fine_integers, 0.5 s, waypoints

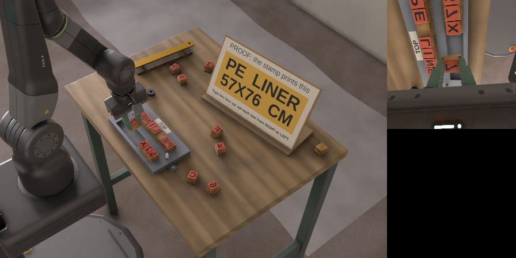R 336 -9 78, 11 1 -99, -99 -1 -11, 26. Base. Camera -72 -870 1114, 39 53 -75, 81 -59 0
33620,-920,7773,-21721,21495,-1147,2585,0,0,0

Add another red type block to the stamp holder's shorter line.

33172,-3700,6660,-21620,21575,-1281,1286,-1,7,3
